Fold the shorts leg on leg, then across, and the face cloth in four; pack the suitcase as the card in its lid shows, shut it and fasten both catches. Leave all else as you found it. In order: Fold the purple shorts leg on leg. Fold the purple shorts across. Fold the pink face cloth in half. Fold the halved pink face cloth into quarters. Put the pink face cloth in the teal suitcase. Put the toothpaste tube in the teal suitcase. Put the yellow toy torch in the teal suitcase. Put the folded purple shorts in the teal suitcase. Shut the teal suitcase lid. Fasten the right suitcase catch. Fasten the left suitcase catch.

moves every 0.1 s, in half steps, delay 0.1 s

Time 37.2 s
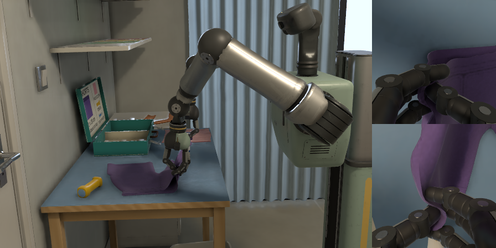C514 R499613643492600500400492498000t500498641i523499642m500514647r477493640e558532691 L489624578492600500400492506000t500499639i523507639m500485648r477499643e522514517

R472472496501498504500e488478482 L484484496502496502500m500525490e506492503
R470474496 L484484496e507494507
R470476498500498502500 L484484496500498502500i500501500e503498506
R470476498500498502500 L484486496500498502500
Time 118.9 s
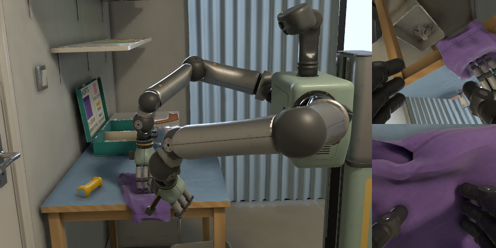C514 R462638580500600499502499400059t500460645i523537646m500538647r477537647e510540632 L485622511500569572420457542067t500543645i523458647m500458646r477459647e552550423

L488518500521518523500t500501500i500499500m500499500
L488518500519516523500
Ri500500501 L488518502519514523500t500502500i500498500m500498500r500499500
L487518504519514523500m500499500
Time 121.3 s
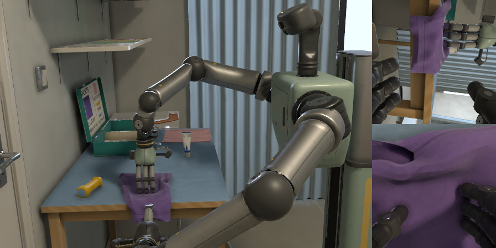C514 R462638580500600499502499400058t500461645i523538647m500537647r477538647e510540632 L471641515500509600500400509078t500549645i523453647m500453646r477453647e541585433

Ri500499500
R503506504t500499500r500499500
R503506508
R502504512m500500499
R502504514
R502506516
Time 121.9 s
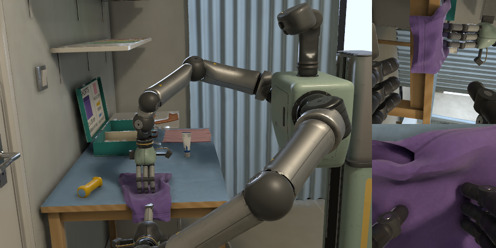C514 R462638581500600499502499400059t500461645i523538647m500538647r477538647e510540633 L471641514500509600500400509078t500549645i523453647m500453646r477453647e541585433

R504504519
R503504521
R502504518i500498500
R502504518m500499501
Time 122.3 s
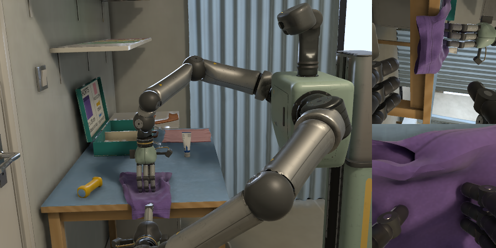C514 R462638584500600499502499400059t500461645i523539647m500538646r477538647e510540635 L471641515500509600500400509078t500549645i523453647m500453646r477453647e541585433

R502504516t500498500i500497500
R502504516
R502504514i500497499
R502504512
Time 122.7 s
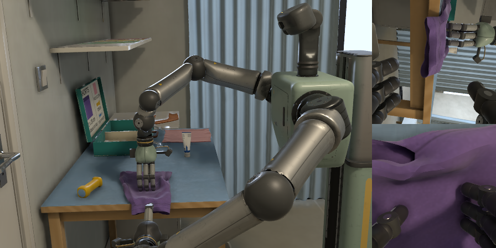C514 R462638586500600499502499400059t500461645i523538647m500538647r477538647e511540637 L471641514500509600500400509078t500549645i523453647m500453646r477453647e541585433

hold
R503504506m500498500
Ri500499500
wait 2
Ri500500501 L501498510i500501500m500501500
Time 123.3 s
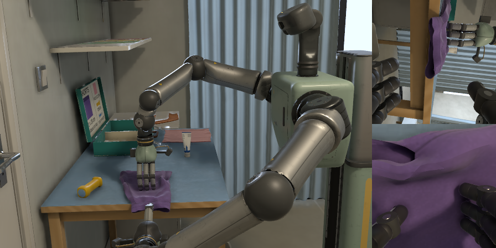C514 R462638587500600499502499400060t500460645i523536646m500538647r477538647e511540637 L471641515500509600500400509078t500549645i523453647m500453646r477453647e541585433

L498500518t500499500r500501500
Ri500500501 L497500524t500497500m500502500
Rr500498501 L498500528t500491500i500504500m500504500r500504500
Rt500499499i500501500r500498500 L498502530t500500499i500500499m500501500r500500499
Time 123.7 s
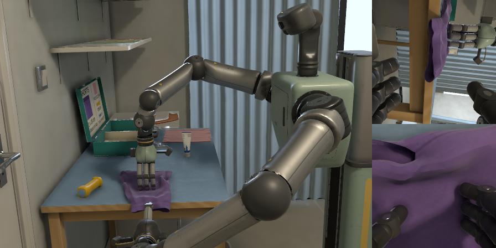C514 R462638587500600499502499400060t500460645i523537647m500538647r477538647e511540637 L470642518500509600500400509075t500547645i523453647m500454646r477454647e540585434

Rr500498500 L496502532t500493500i500504500m500504500r500504500
L495502534t500502500i500501500m500501500r500501500
Rt500499500 L495502534t500501500i500502500m500501500r500502500
L497502534t500502500
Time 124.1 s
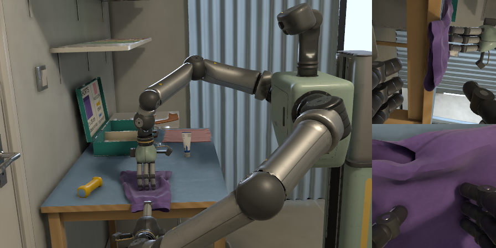C514 R462638587500600499502499400060t500460644i523537647m500538647r477538647e511540637 L469642526500509600500400509069t500544645i523456647m500457646r477456647e537587437

Ri500501500m500498500 L496502532t500499500i500502500m500501500r500502500
L498500532t500496500m500502500
Rt500500501 L499500526t500499500
Ri500502500 L499500524t500496500i500502500m500502500r500502500
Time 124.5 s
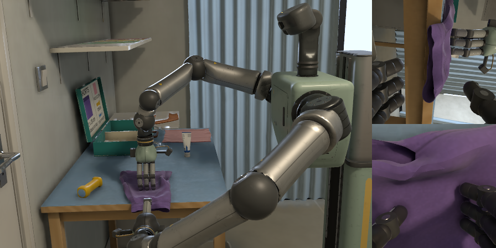C514 R462638587500600499502499400060t500460644i523537646m500538647r477538647e511540637 L468643531500509600500400509067t500543645i523458646m500458646r477458647e535587439

L497500520t500500499m500501500r500501500
L498500512t500501500i500501500
Lt500501500
L502498502
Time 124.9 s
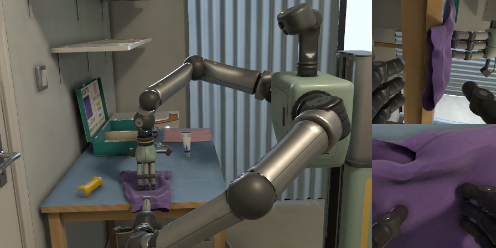C514 R462638587500600499502499400059t500461645i523538646m500538647r477538647e511540637 L467643534500509600500400509066t500542645i523459647m500459646r477459647e533588440

Rm500497499
hold
Ri500501501
hold
Rm500499500 L501498504t500499500i500501500m500501500r500501500
Rm500500501 L501498510
L500498514t500498500
Ri500502500r500499499 L500496518t500493500i500503500m500503500r500503500
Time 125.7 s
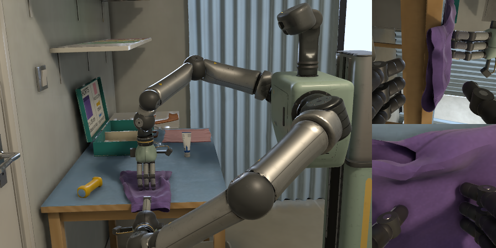C514 R462638587500600500502500400057t500461645i523537647m500536646r477538647e511540637 L467643535500509600500400509065t500542645i523459647m500459647r477459647e533588441

Rm500501500 L502496518t500499500i500501500m500501500r500501500
L501496520t500495500i500504500m500504500r500503500
Rr500499500 L499498522t500501500i500501500m500501500r500501500
Rt500499500 L499498522i500501500m500501500r500501500
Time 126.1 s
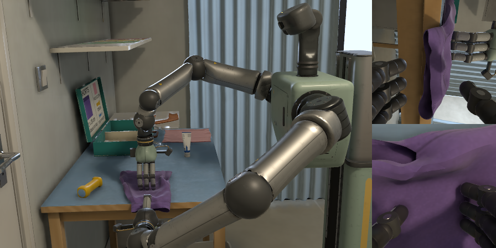C514 R462638587500600500502500400058t500461645i523538647m500537646r477537646e511540637 L467643539500509600500400509060t500539645i523461647m500461647r477461647e532588442

Ri500501500m500501500 L501498520t500501500i500501500m500501500r500501500
L503498523
Rr500499501 L501498522t500499500
L502498518t500495500i500502500m500502500r500502500
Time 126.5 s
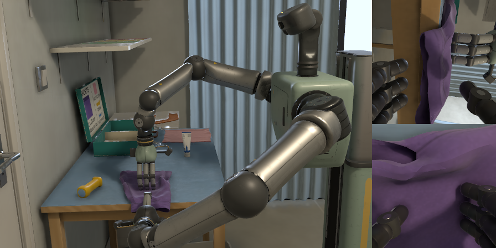C514 R462638587500600500502500400058t500461645i523538647m500537646r477538646e511540637 L467643544500509600500400509059t500539645i523463647m500462647r477462647e530589444

Rm500501501 L502498516t500499500
Rm500502501 L502498516t500496500i500502500m500502500r500502500
Rt500498500 L500498512t500501500i500501500m500501500
hold
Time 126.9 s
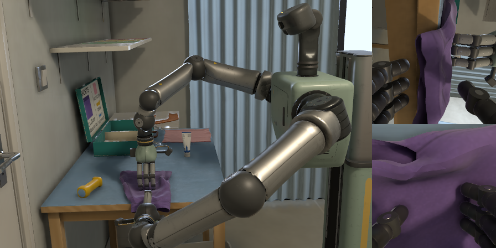C514 R462638587500600500502500400058t500461645i523538647m500537647r477538647e511540637 L467643547500509600500400509055t500537645i523464647m500464647r477464647e529589445

Lt500501500
Lt500498500i500502500m500502500r500502500
Rr500499500 Li500501500m500501500
Rm500502500 Lt500492499i500504500m500504500r500504500
Lt500498500i500501500m500501500r500501500
Ri500500501 Lt500494499i500504499m500504499r500504499
